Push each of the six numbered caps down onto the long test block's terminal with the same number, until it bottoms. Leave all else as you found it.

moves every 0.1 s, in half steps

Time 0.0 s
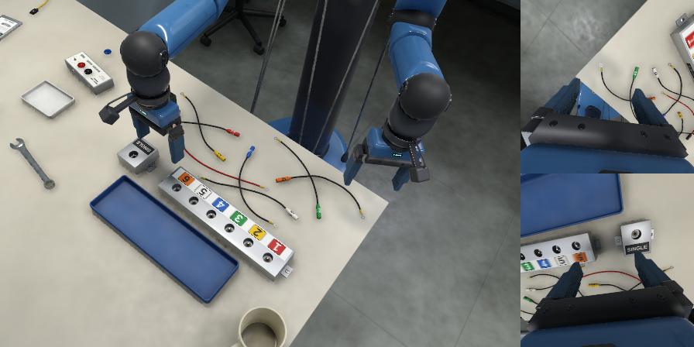C556 R461675379501600493422505563094e489621457 L570669357493600494400493503094e593629437

L500500500500500500460
R490498510499504503500 L487500505502494499460
R472494528497512506500 L465500515506484499460
R451490547492524509500 L446502526510470497500
R434488561487534514500 L433502532511458496500
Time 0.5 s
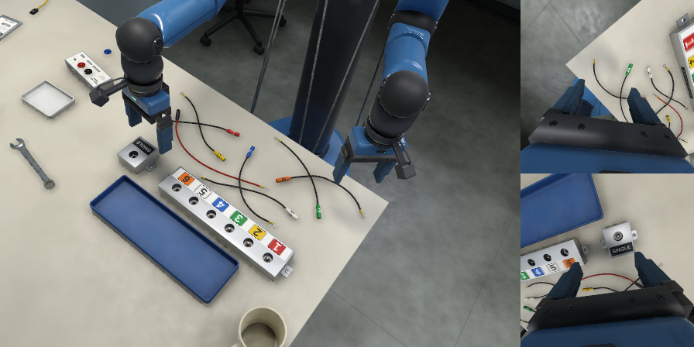C556 R452674386494599489431504573094e490623463 L561670361496600498401496486071e593629435

R425488571485540518500 L425502534513450495460
R419488576483542519500 L421504536517442493469
R417486577479542516500 L424506537515438494500
R417486577477542516500 L425506534510438494500
R417486577477542516500 L425508534509436495500
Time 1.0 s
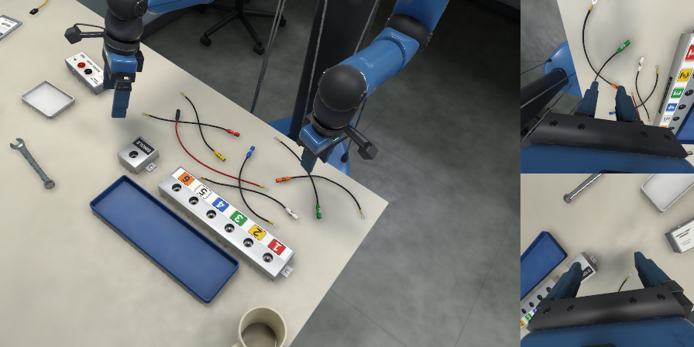C556 R430670407472593477465512593094e494628481 L540672371501600509424507435033e589629427

R417486577476542514500 L428508535510432494500
R419486576474538515500 L429510534512430493500
R425488571473534513500 L433512532513430490500
R439490558478528510500 L436514530515428487500
R451492544485520506500 L440516528518424483500
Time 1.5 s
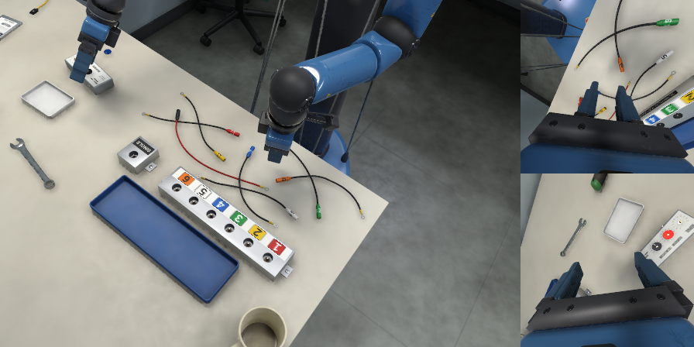C556 R410667426454583468493532594094e500629490 L521675379502598522484522404033e580627421

R471496526490512503500 L446516526518424478500
R489498509 L454518524516426472500
L459520521518428467500
L465520520517430465500
L472520516514434460500
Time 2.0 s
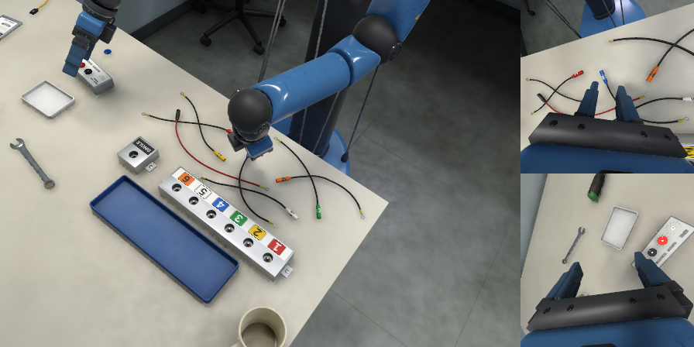C556 R407666428452582468496535594094e501629491 L510680385508592539550530419033e568623412

L479520512513438454500
R500500500 L485518511513448451500
L491516508513460454500
L494516506508468461500
L499518505503476473500
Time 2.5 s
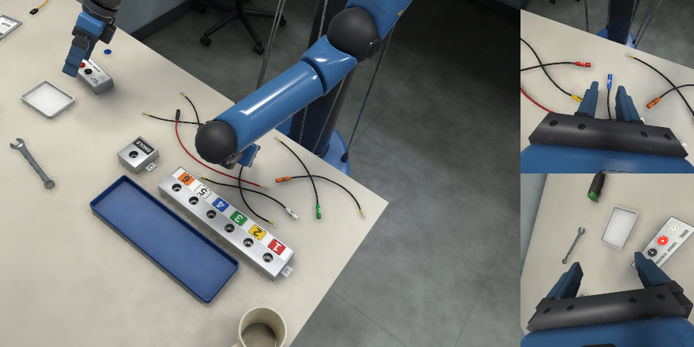C556 R407666428452582468496535594094e501629491 L506686388525578557590504456033e552614401

L500514504501484486500
L501506502
hold
hold
L501502502500500500488
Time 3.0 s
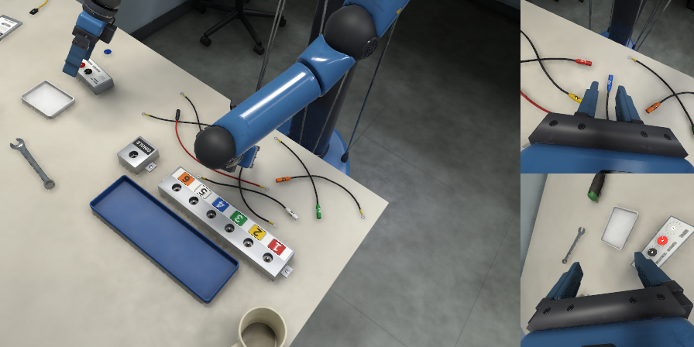C556 R407666428452582468496535594094e501629491 L506688388525577559592500460033e550612399

L508510509
L515516519
L516522521
L514522517500502500500
L509518511
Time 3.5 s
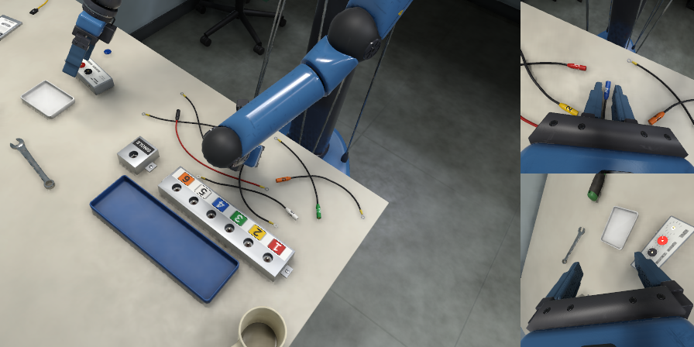C556 R407666428452582468496535594094e501629491 L510693393526577558591500460021e553614402

L503514505
L500508500
hold
hold
L500502500498500501479
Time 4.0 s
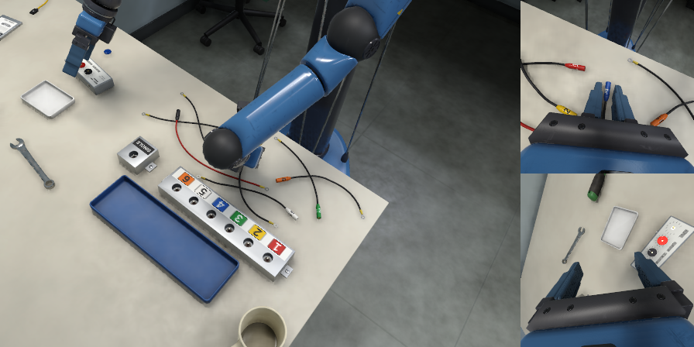C556 R407666428452582468496535594094e501629491 L510694393526577559591500459021e552614402

hold
hold
hold
hold
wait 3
L502490499
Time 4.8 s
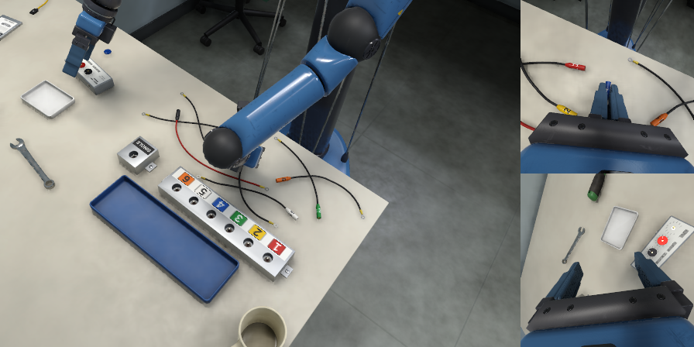C556 R407666428452582468496535594094e501629491 L510694393526577558591500459008e552615402

L501476497498500504500
L498464492493502511500
L499458489486504520500
L495452480479506528500
L492450466472508532500
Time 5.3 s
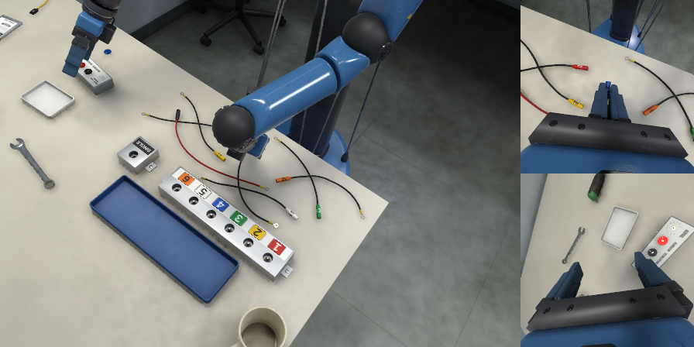C556 R407666428452582468496535594094e501629491 L509684390515586548590509456008e563621409

L485448446466512533500
L479450431462514534500
L473460425460514535500
L471474425458514536500
L471484425458514536500
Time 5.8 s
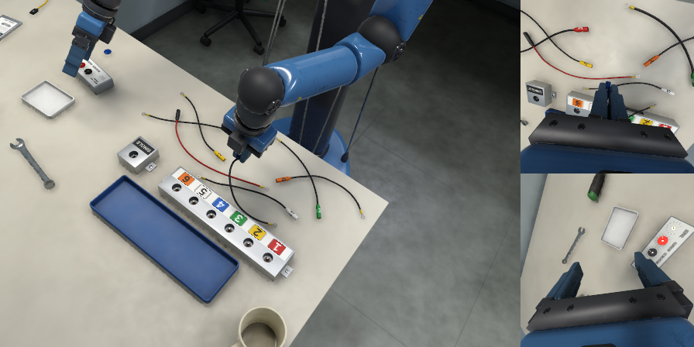C556 R407666428452582468496535594094e501629491 L503673372488598514578518440008e571625414

L468492428457514534500
L467502431454514533500
L466510437453514531500
L468516444455512530500
L471524454456510528500
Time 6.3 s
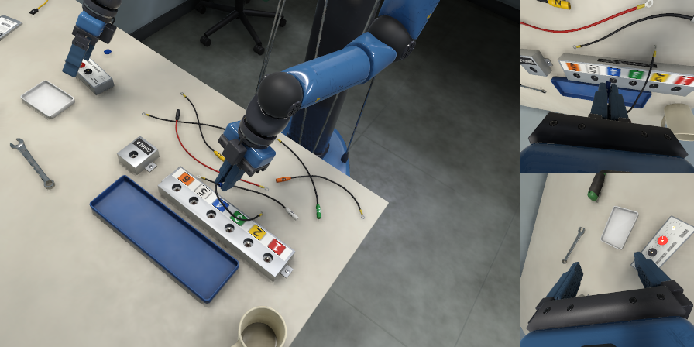C556 R407666428452582468496535594094e501629491 L494674353459588477565510425008e578627419

L477530465462508522500
L483530475470506517500
L489532485483504510500
L493530492491502505500
L495518496
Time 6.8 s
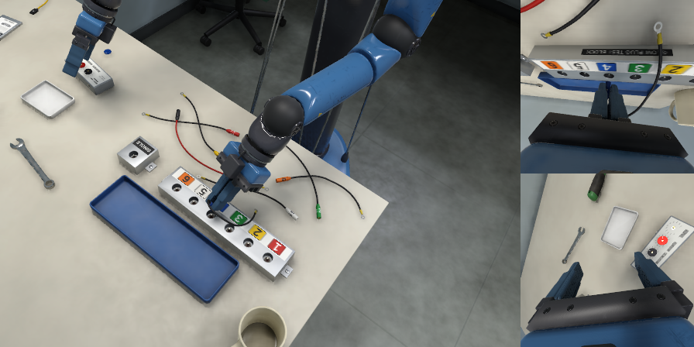C556 R407666428452582468496535594094e501629491 L490682347447575460560500420008e581628422

hold
hold
hold
hold
L500504500
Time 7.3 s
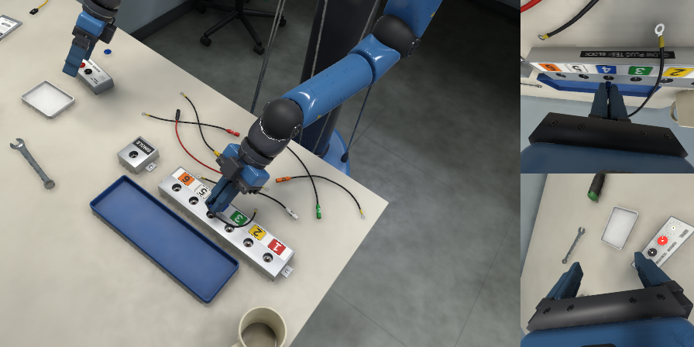C556 R407666428452582468496535594094e501629491 L490683347447574460560500420008e581628422

L497510499
L497510499
L500510500
L501508502
L501506502
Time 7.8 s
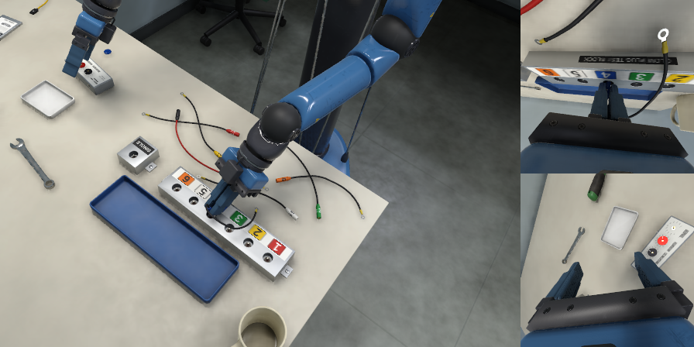C556 R407666428452582468496535594094e501629491 L489685346447575460560500420008e580628421

L501506502
L501508502
hold
hold
L505506504511500487500
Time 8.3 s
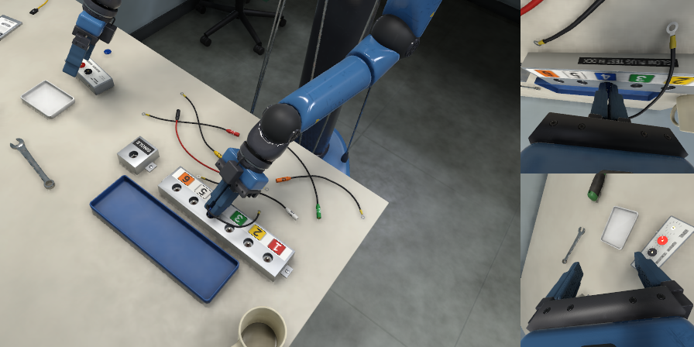C556 R407666428452582468496535594094e501629491 L489686346446574459560500420008e580628421

L508506507520500475500
L511504507526500465500
L512502509528500461500
L512500509526500465500
L508500507521500472500
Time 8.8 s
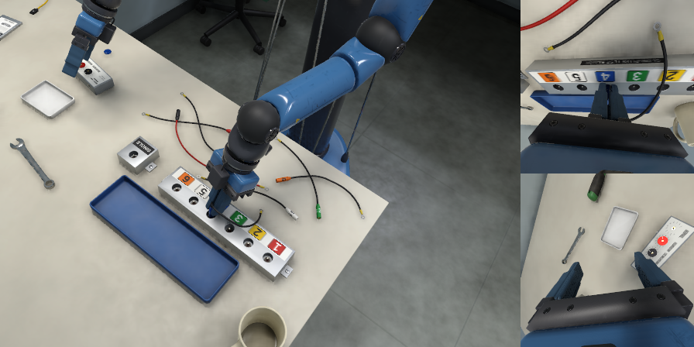C556 R407666428452582468496535594094e501629491 L491686347471593478560500420008e569624412

L507508505515500482500
L506514506
L507520505505500493500
L507524505506500490500
L506524506509500488500
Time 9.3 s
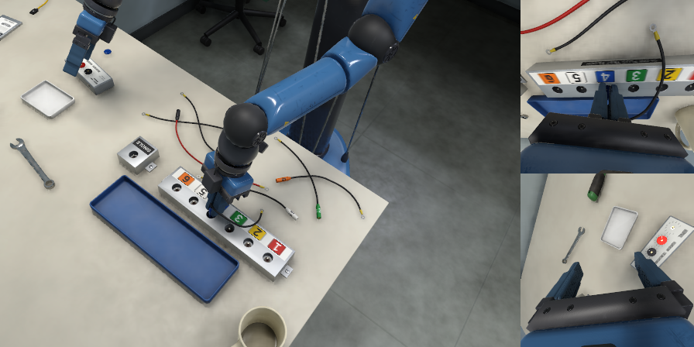C556 R407666428452582467496535594094e501629491 L491686347478596483560500420008e564621408

L505524504511500487500
hold
L506518506506502494500
hold
hold
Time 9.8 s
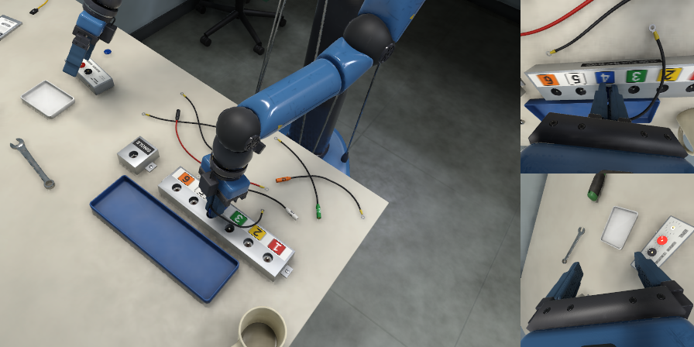C556 R407666428452582467496535594094e501629491 L491687347483598487560500420008e561620406

L506508506502500496510
L506502506502500496512
L505500504
hold
hold
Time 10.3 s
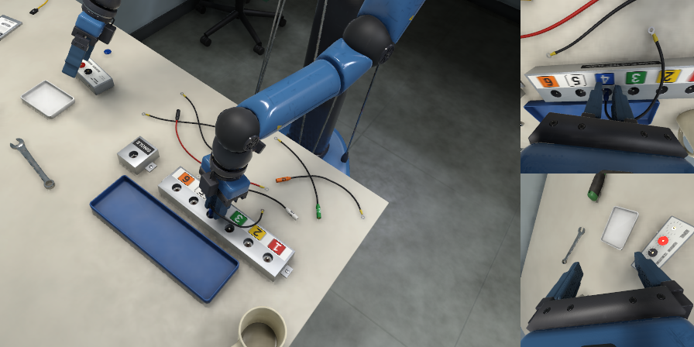C556 R407666428452582468496535594094e501629491 L491687348484598488560500420020e561620406

L504494502500500500512
L506476503498504497500
L511458507495512491500
R500500500 L519454512490528483500
L529460514482544473500
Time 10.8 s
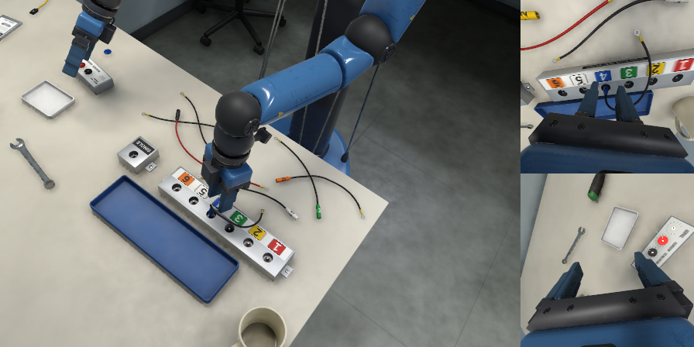C556 R407666428452582468496535594094e501629491 L494680350489598486550493414032e563621408

L536466514480552465500
L543472515483556462500
L550482515485556458500
L557492516489554456500
L564500514492554454500
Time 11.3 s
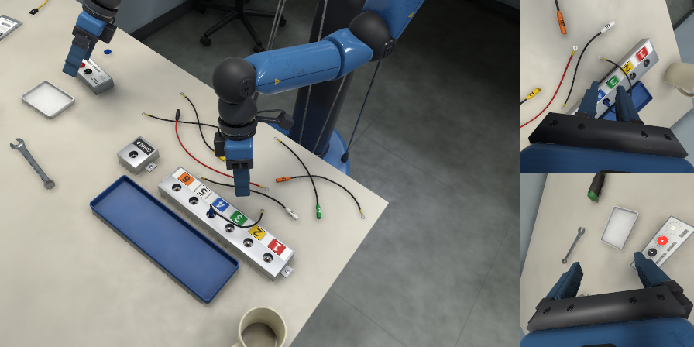C556 R407666428452582468496535594094e501629491 L505673354511595471499471404032e566623415

L568508514494554453500
L567518512497552451500
L563528510499550450500
L556536505502544451500
L545542502504538454500
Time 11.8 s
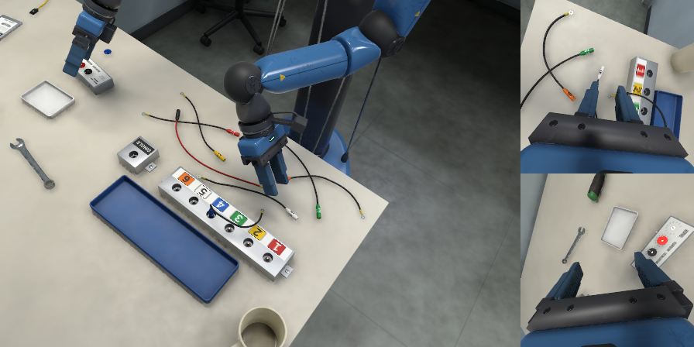C556 R407666428452582468496535594094e501629491 L524679357537582456438486423032e573626421

L531544498504528467500
L520542495502518480500
L510526497501508490500
hold
hold
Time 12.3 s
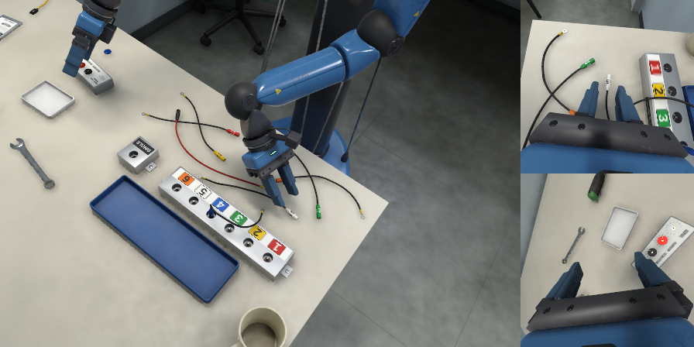C556 R407666428452582468496535594094e501629491 L529688356544575451426500433032e572626421

hold
hold
L507508489500498500488
L516518479500496500500
L518522478500496500500
L513522483
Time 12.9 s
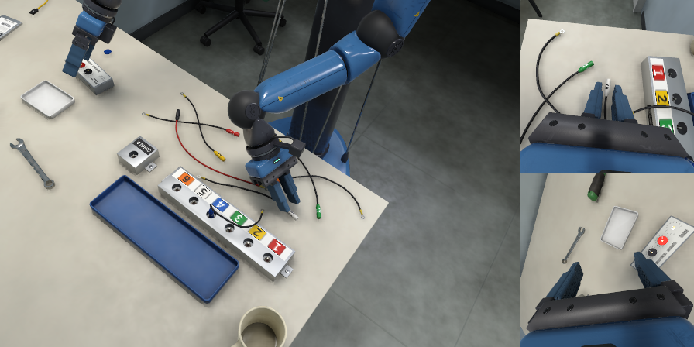C556 R407666428452582468496535594094e501629491 L532691353545575453427500431020e572626420

L508518491500498500500
L504512495
L502506499
L500504500
hold
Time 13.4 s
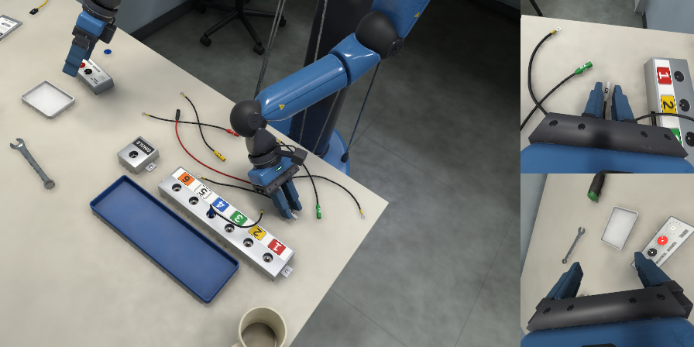C556 R407666428452582468496535594094e501629491 L533694352546575453428500430020e571626419

hold
L500502500500500500480
hold
hold
hold
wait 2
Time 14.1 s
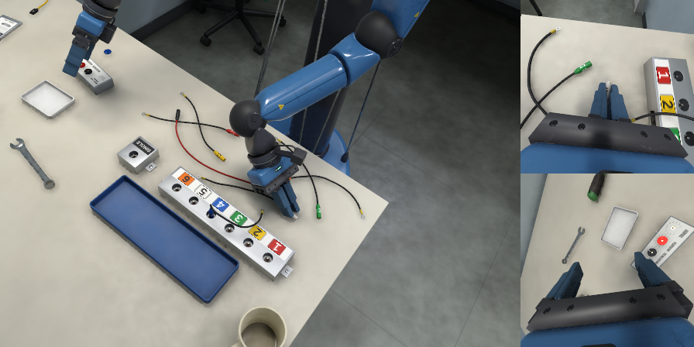C556 R407666428452582468496535594094e501629491 L533694351546575453428500430008e571625419

hold
hold
L498482504500498504500
L492460507497494511500
L479446512493486527500
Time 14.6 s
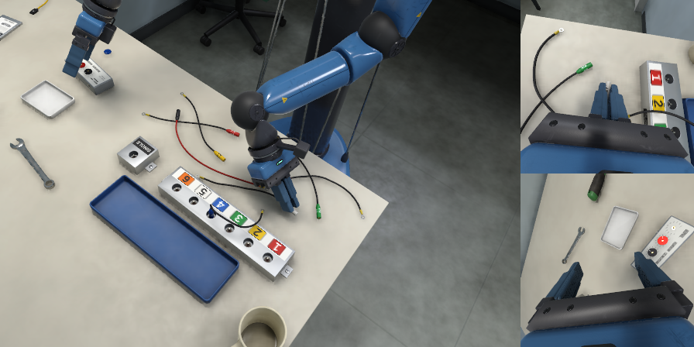C556 R407666428452582468496535594094e501629491 L532690352544577453430496429008e573626420

L464442518491478540500
L449446524491472549500
L436452525491470553500
L429462525492468555500
L425468522495466556500
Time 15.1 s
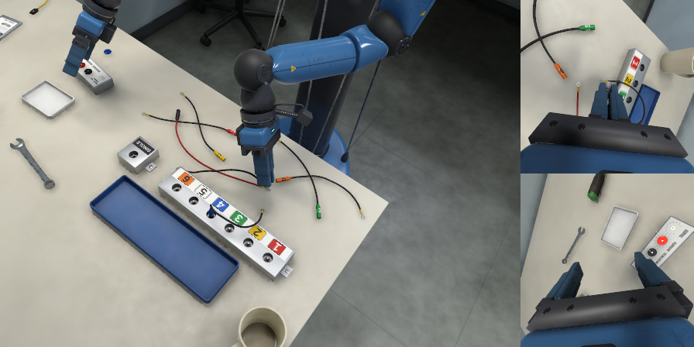C556 R407666428452582468496535594094e501629491 L515675359514587453466460415008e577627423

L422476517500466556500
L420482513502466556500
L423488507506466554500
L429494501508468555500
L434504494511468556500
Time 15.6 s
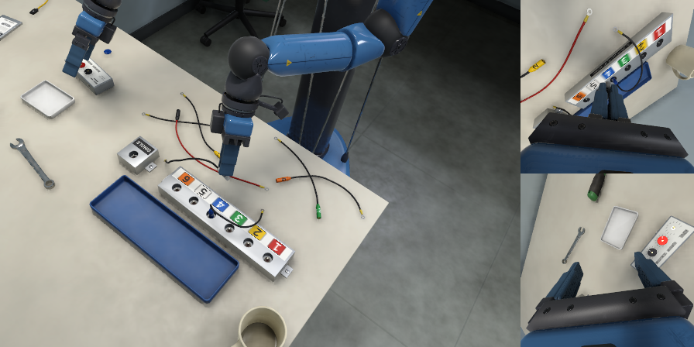C556 R407666428452582468496535594094e501629491 L494671361482588457518460410008e575627423

L440510488513466555500
L449516483515468554500
L459522480518470552500
L470528480518474547500
L478530482516478539500
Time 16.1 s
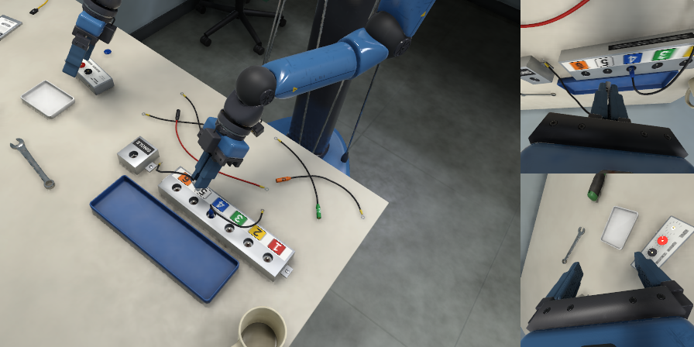C556 R407666428452582468496535594094e501629491 L482676357455580460554489417008e576627422

L487534485512486525500
L493532488506494510500
L497520495500498504500
hold
hold
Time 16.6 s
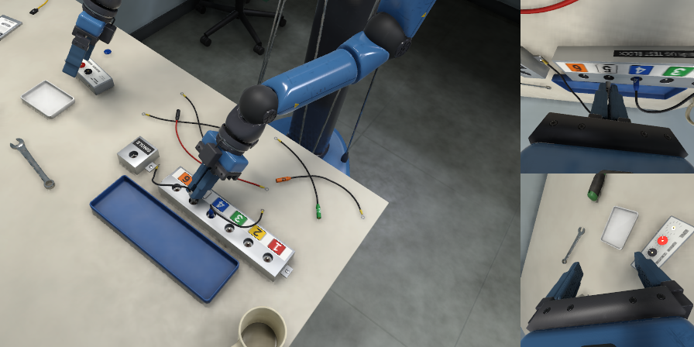C556 R407666428452582468496535594094e501629491 L479682354448576461560500420008e576627421

hold
L503506501
L501510502
L500510500
L500508500
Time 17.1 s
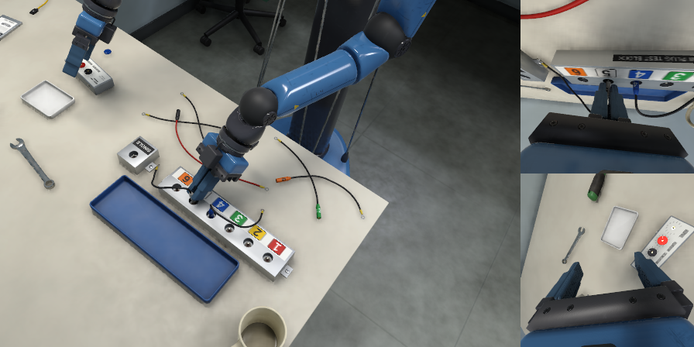C556 R407666428452582468496535594094e501629491 L480684354448576461560500420008e576627421

L500508500
L500508500
L501506502
L503506501
hold
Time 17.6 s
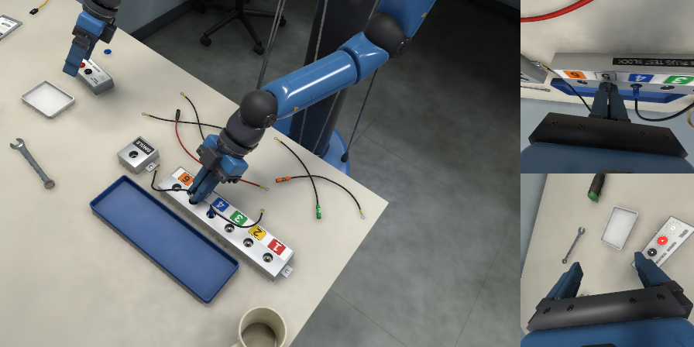C556 R407666428452582468496535594094e501629491 L480686354448575460560500420008e576627421

hold
L505506504511500487500
L508506507520500475500
L511504507525500467500
L512502509526500465500
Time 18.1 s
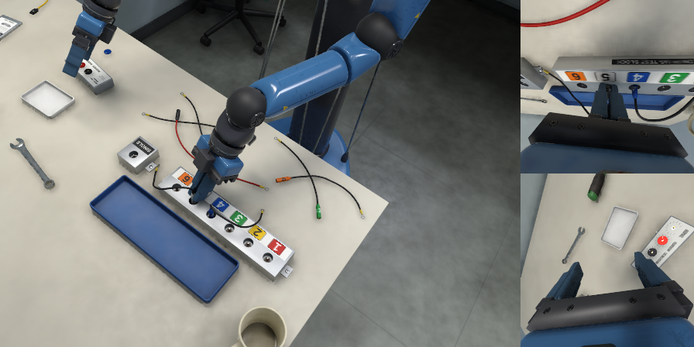C556 R407666428452582468496535594094e501629491 L481686355462588472560501420008e570625417

L511502507524500465500
L508502507521502472500
L507508505513502483500
L507516505507500492500
L507522505503500494500
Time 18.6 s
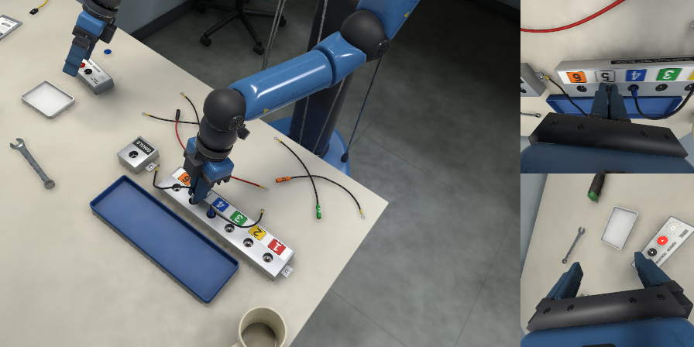C556 R407666428452582468496535594094e501629491 L481686355477596483560501420008e560620410

L506526503506500490500
L506528503509500488500
L506526503511500487500
L506524503507500489500
hold
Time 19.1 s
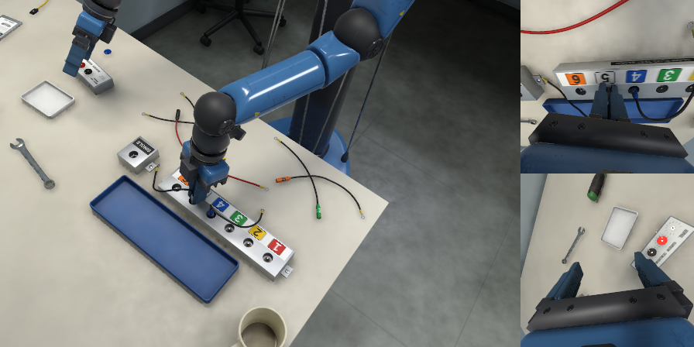C556 R407666428452582468496535594094e501629491 L481687355483598487560500420008e556618407

hold
hold
L506508503502500496510
L506502503502500496513
L505500504
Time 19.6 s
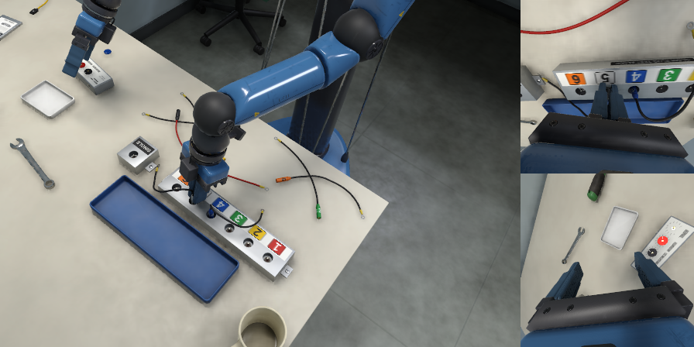C556 R407666428452582468496535594094e501629491 L481687355483598487560500420008e556618407

hold
hold
L504494502500502500512
L506476506498506497500
L510456510495512491500
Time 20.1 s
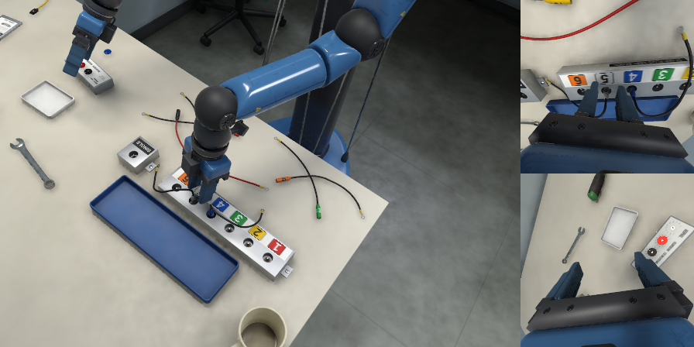C556 R407666428452582468496535594094e501629491 L482685356485598488559499419033e557619408

L513452518487530482500
L513458527482548473500
L511466540480556465500
L512474549482560460500
L509484560485560458500
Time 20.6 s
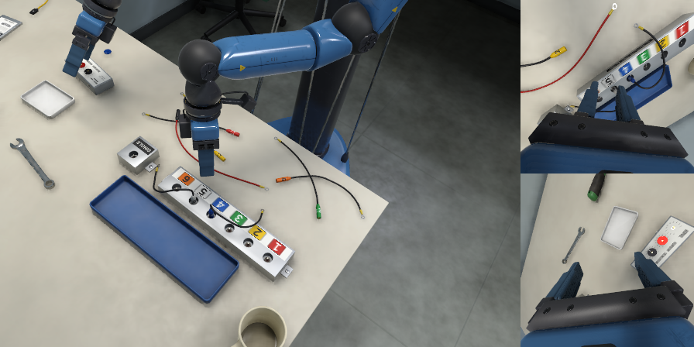C556 R407666428452582468496535594094e501629491 L486674367506596474508473404033e556620414

L507492568489560456500
L505502573491558452500
L502512575493556451500
L501522573497556451500
L500532569501552449500
